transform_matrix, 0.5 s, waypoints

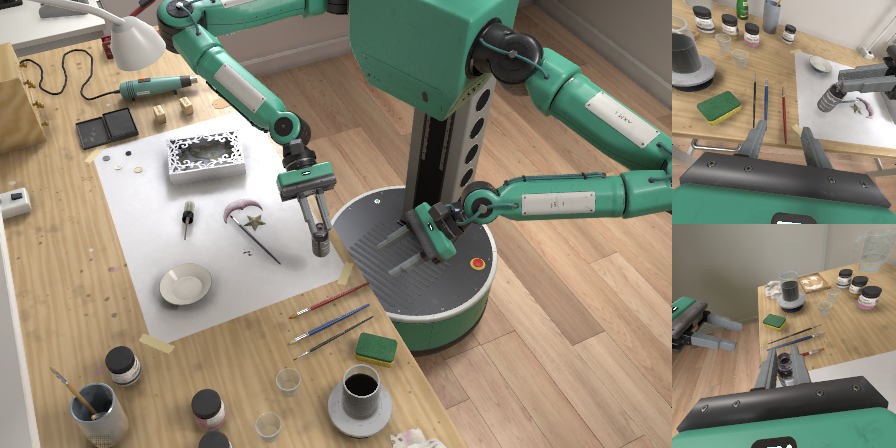R 566 134 949, 42 77 -48, 88 -48 0, 19. L 514 273 912, 70 -46 -55, -47 -87 13, 52. Camera 1183 725 1915, -50 -44 -75, -67 75 0
right matrix: 0.225 0.880 0.419 0.566 0.420 -0.476 0.773 0.134 0.879 0.002 -0.477 0.949; gripper: 0.019
left matrix: 0.543 -0.470 0.696 0.514 -0.172 -0.874 -0.456 0.273 0.822 0.128 -0.555 0.912; gripper: 0.052

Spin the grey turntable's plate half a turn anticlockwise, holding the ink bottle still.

right matrix: 0.300 0.773 0.559 0.635 0.368 -0.634 0.680 0.053 0.880 0.002 -0.474 0.960; gripper: 0.017
left matrix: 0.780 -0.210 0.589 0.547 0.027 -0.930 -0.368 0.368 0.625 0.303 -0.720 0.909; gripper: 0.046
